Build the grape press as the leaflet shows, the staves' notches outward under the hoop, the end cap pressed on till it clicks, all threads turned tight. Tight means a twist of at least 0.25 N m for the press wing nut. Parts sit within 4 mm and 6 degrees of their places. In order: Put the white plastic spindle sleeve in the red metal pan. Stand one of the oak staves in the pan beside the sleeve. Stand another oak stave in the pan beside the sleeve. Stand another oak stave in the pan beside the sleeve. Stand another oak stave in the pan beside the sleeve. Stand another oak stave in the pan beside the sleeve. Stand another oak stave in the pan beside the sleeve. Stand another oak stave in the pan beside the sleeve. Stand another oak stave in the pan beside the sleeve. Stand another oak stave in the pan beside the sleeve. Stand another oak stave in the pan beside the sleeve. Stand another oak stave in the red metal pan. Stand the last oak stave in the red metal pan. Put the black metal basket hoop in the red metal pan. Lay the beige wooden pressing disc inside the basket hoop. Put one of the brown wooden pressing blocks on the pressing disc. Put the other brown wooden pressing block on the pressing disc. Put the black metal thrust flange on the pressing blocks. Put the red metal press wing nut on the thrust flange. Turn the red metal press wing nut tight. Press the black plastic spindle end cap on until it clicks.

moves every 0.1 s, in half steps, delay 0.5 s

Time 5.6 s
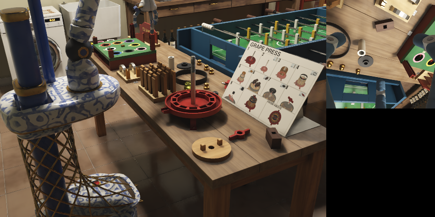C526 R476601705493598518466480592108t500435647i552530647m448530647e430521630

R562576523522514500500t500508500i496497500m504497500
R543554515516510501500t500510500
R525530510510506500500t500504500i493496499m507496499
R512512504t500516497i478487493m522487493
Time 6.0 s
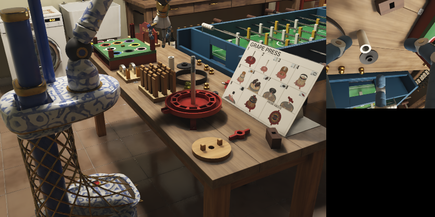C526 R492621712491593536479463591083t500445647i541523647m459523647e445529633

Rt500504500i500501500m500501500
Ri505503501m495503501
hold
R499510502i505503501m495503501
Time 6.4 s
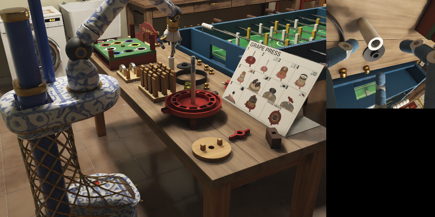C526 R503636717492587548488451586068t500455647i536520647m464520647e458540634

R496528502
R495546504
R498556503
R499556502
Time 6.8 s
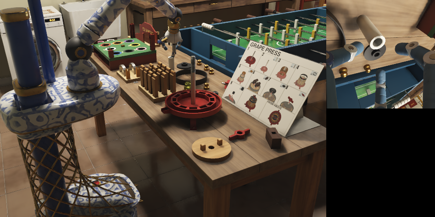C526 R504637717493587549488450586058t500461647i531518646m469518646e460541634

R500544500
R498526499
hold
hold
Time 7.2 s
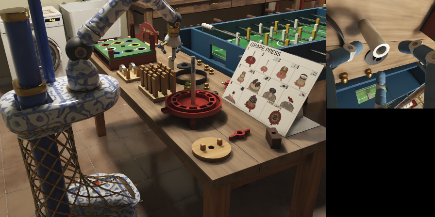C526 R504644717493587549488450586063t500460647i534520647m466520647e462544635

hold
hold
Ri492496500m508495500
Ri495497502m505497502
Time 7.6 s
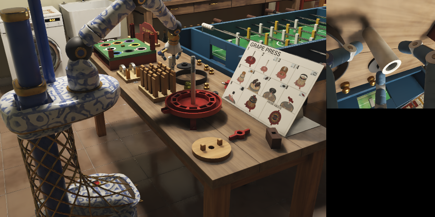C526 R503652718493587549488450586063t500460647i534520647m466520647e465549636

Ri495497502m505497502
Ri495497502m505497502
Ri494496501m506497501
Ri493496500m507496500
Ri492495499m508495499
Ri492495499m508495499
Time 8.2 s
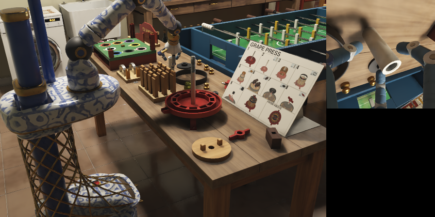C526 R503652717493587549488450586056t500460647i530517647m470517647e465549636

Ri491495498m509495498
Ri491496498m509496498
Ri491497498m509497498
Ri491498498m509499498
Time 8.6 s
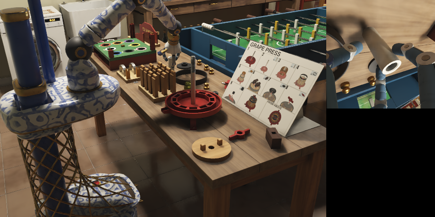C526 R503652717493587549488450586048t500460647i524514649m476514649e465549636

hold
R500492500e502492501
R500476500e502476501
R500460500e499462502
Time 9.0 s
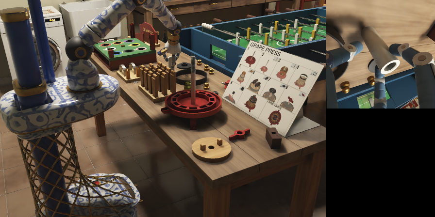C526 R503652718493587550488450586043t500460647i522511649m478511649e465549636

R500450500e497454501
R500448500e497454501
R500452500e498456499
R500462500e502462501
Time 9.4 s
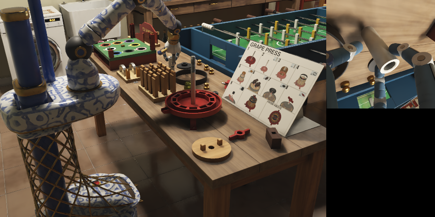C526 R503650717493587549488450586043t500460647i522510650m478511650e465548636

R500476500e506470502
R500492500e506486502
hold
hold
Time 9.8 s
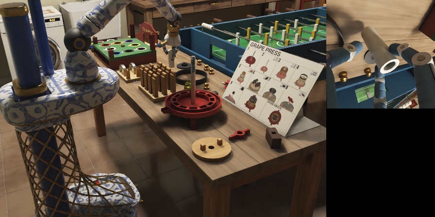C526 R503640717493587549488450586043t500460647i522510650m478511650e465538636

hold
hold
R502482487
R505464467
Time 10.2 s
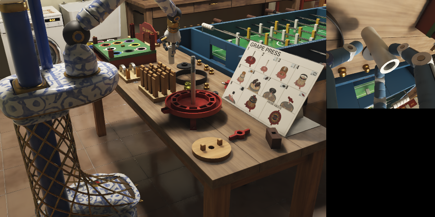C526 R503636718493587549488450586043t500460647i522510650m478511650e466532636

R510452436500502500500
R515448411
R518448396501502503500
R520450390501502503500
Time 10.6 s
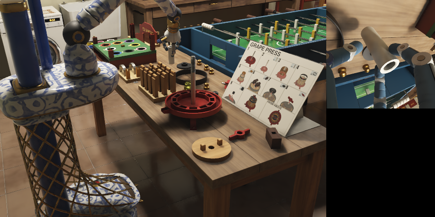C526 R503636717493587549488450586043t500460647i522510650m478511650e465532636

R519450387500502500500
R519450387500502500500
R519452387499502502500
R521452388499502502500
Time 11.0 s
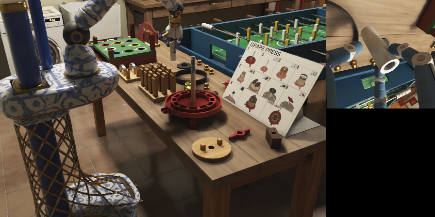C526 R506625702494587550489450586043t500460647i522510650m478511650e462525627

R521450388
R519450387499502502500
R518452389
R521452388500502500500
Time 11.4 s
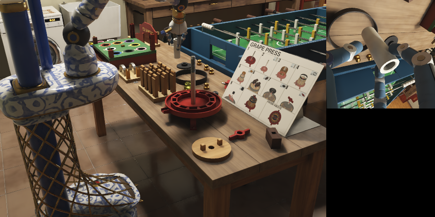C526 R511614678495586550491450586043t500460647i522510650m478511650e456516612

R521450388
R521450388500502500500
R520450390
R520452390499502502500
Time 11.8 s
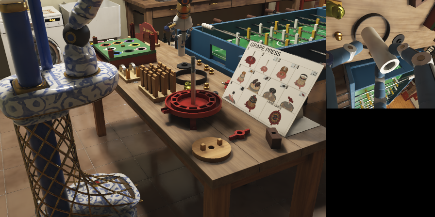C526 R515604654495587550493450586043t500460647i522510650m478511650e450512602

R519452387
R520452390502502501500
R519452392500504500500
R518456393
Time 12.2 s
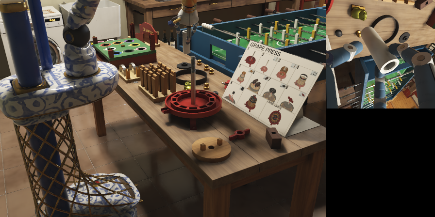C526 R520593629497587550494450586043t500460647i522510650m478511650e446510594

R517464398500502500500
R518482410
R513506439
R507524468
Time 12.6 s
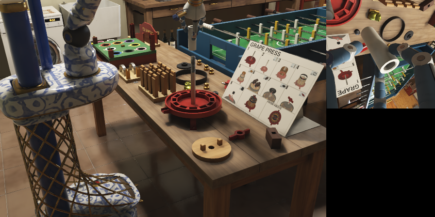C526 R525581602497587550496450587043t500460647i522510650m478511650e447514585

R501518491
hold
R500500500
hold
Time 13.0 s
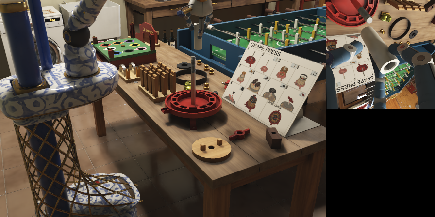C526 R528576584498587550497450587043t500460647i522510650m478511650e452519579

R499500502
R493502510
R485506519499500502500
R481508521
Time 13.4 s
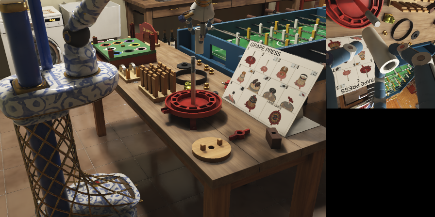C526 R529579581498587550497450587043t500460647i522510650m478511650e453522577

R481506521497500501500
R483508517
R485510514
R492512509
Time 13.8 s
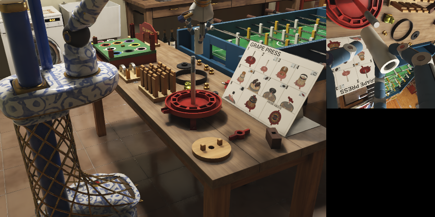C526 R528580583497587550497450587043t500460647i522510650m478511650e452521577

R498514503
R500518500
R500526500
R498542499
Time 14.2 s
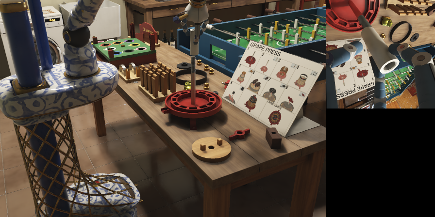C526 R524582587497587549497451587043t500460647i522510650m478511650e449517580

R499556497
R499562497
R500564500
R500564500
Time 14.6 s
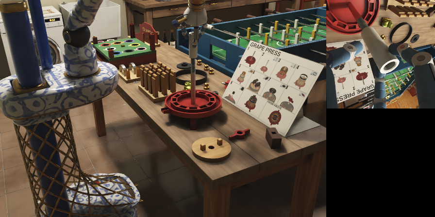C526 R523586588497587549497451587043t500460647i522510650m478511650e448516580

R499564497
R499562497
R499562497
R499564497
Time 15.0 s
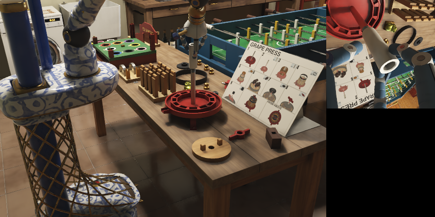C526 R523598587497587549497451587043t500460647i522510650m478511650e450518578

R498564496
R498562496499502502500
R499562497
R499560497
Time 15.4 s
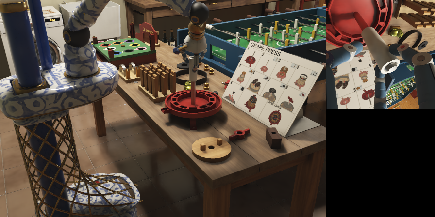C526 R523612587497587549497451587044t500460647i522511650m478512650e453522576

R499554497498500499500
R499542497
R499530497
R499514497
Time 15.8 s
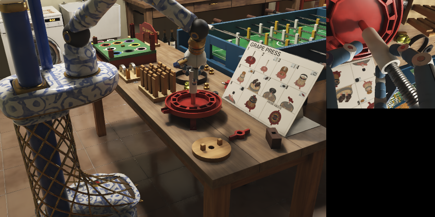C526 R523627587496587549498451587044t500460647i522512650m477512650e457528573

R499504497
hold
hold
Ri494497498m507497498
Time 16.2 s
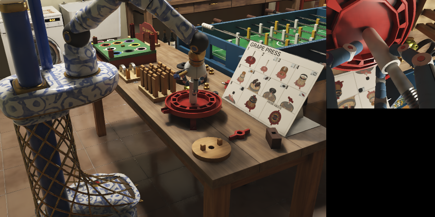C526 R523638587496587549498451587044t500460647i522512650m477513650e461533571

Ri498499499m502499499
Ri501500500m499500500
Rt500498500i501501500m499500500
Rt500497500i502501500m499501500
Rt500496500i502502500m498501500
Rt500494500i505503499m496503499
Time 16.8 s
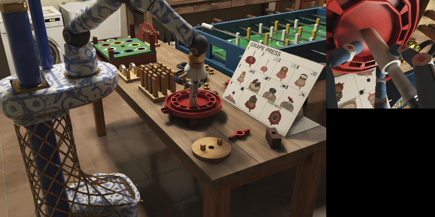C526 R523639587497587548498452587045t500460647i522512650m477513650e461534571

Rt500497500i506504497m495503497
Rt500499500i507504497m494504497
Rt500503500i505503498m496502498
Rt500504500i502502499m498501499
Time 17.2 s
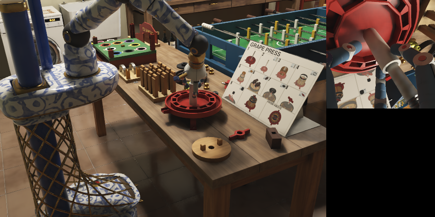C526 R523639587497587548498452587049t500458647i524513650m475514651e461534570

Rt500505500i500500499m500500499
Rt500505500
Rt500505500
Rt500505500
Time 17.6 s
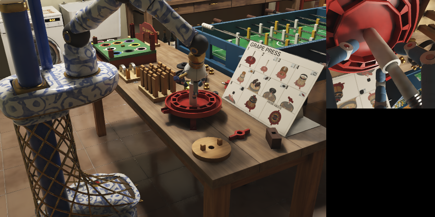C526 R523639587497587548498452587060t500455647i530517648m470517648e461534570

R499496497t500503500i498499500m503498500
R500480486t500506500i496498500m505497500
R500458471t500506500
R500434454t500506500i496498500m504498500
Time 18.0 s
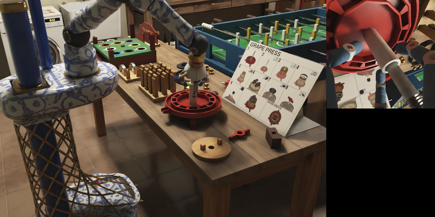C526 R523639587497587548498452587057t500460647i530517646m469518647e461534571

R500412444t500502499m503498499
R500396458t500508497i490494497m511494496
R498388482t500503499i498499499m503498499
R493390514496500499500t500509497i490494496m510494496
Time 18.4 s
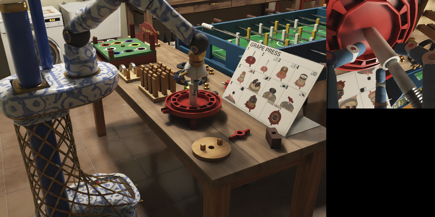C526 R523636585497587548498452587049t500466647i528516646m472516647e461534570

R486400541490502500500t500498502i503502502m495503502
R476434573484504501500
R469476595480504501500
R465514607478504500500
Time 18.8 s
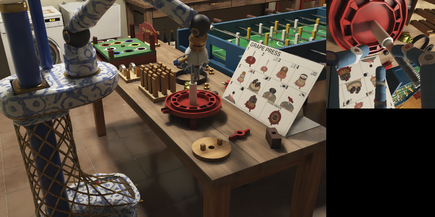C526 R523616575497588548498452588034t500473645i522513645m479512645e455528570

R463540610476504500500t500499500
R465556607476506500500i501500500
R465562607477506501500
R466562603477504501500
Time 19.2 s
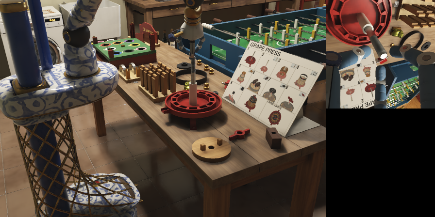C526 R519599586498592540500460592036t500473646i522513646m478513646e447516580

R467562601477504501500
R468564599477506501500
R469564591480506501500
R477552565486504500500
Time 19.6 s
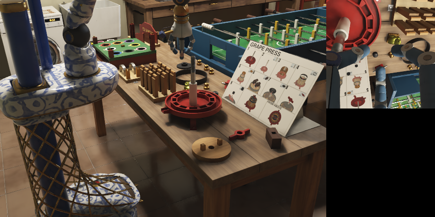C526 R511608609500597523504477597039t500472647i524514647m476514646e440507595

R487538537492502502500
R494520515
R499506504
hold
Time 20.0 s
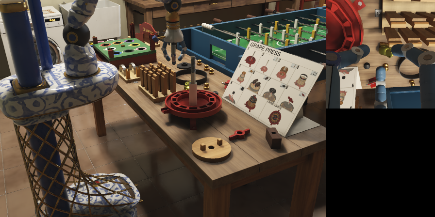C526 R504622631500600506507494600040t500472647i524514647m476514646e442507607

hold
R504516505
R504534508499500497500
R505542506
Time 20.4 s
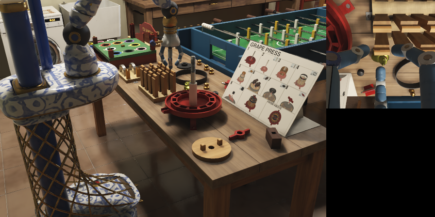C526 R501629638499600500508500600040t500472647i524514647m476514646e447510614

R502544501
R500542500
R500538500
R498522499
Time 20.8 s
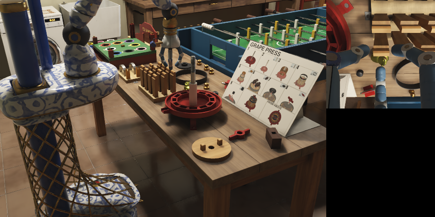C526 R501632639500600500508500600040t500472647i524514647m476514646e448511615

R498506499
hold
R500500500
Rt500504501i497498501m503498501
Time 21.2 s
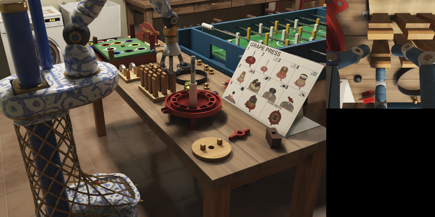C526 R502641639500600500508500600040t500472647i524514647m476514646e454515617

hold
Rt500505501
Rt500506500i496498500m503498501
Rt500507499i495498500m503498501
Ri495497499m503498501
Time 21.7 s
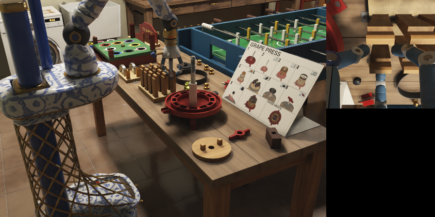C526 R502643639501600500508500600040t500472647i524514647m476514646e455516617

Ri495497499m504498500
Ri497498499m505497499
Rm506497499
Ri498499499m506497498
